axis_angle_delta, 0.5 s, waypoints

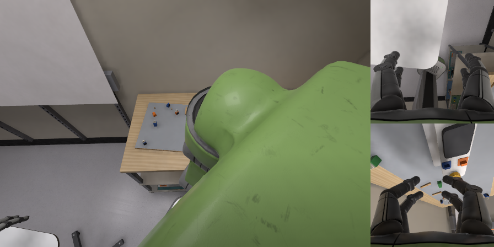R 157 -612 147, 43 -2 -90, 7 100 1, 44, tips 18 -31 146, 18 29 146, -18 28 145, -18 -29 146. L 515 322 202, 0 0 -100, 52 -85 0, 126, tips 18 74 147, 18 -74 147, -18 -74 147, -18 74 147. Base. Head -56 55. Camera 72 -60 784, 32 -48 -82, -83 -56 0

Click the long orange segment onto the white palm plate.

right position: -2.4 -8.4 -1.9; rotation: 0.03 0.08 -1.00 53.2; gripper: 5.2; thumb: 0.0 -0.2 0.0; index: 0.0 0.5 0.2; middle: 0.0 0.5 0.2; ring: 0.0 -0.5 0.2
left position: 0.0 -0.1 0.0; rotation: -0.05 1.00 0.03 0.1
base: 0.0 0.0 0.0
